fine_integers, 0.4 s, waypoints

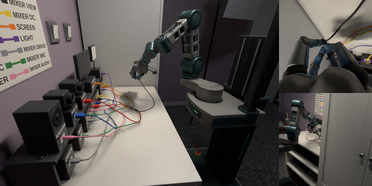R 480 -243 137, 29 -60 -74, 92 38 6, 17, tips 0 -26 157, 6 0 157, 0 11 160, -6 0 158. Base. Camera 553 721 430, -10 -91 -40, -99 10 1
48013,-24286,13717,13929,20350,-4661,1746,0,-2559,15658,624,0,15737,0,1088,15994,-644,0,15753,0,0,0

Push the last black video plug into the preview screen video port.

50544,-19369,17050,10582,22056,-3275,219,0,843,13458,-4084,0,10831,0,-4224,10589,4167,0,10845,23,0,-6
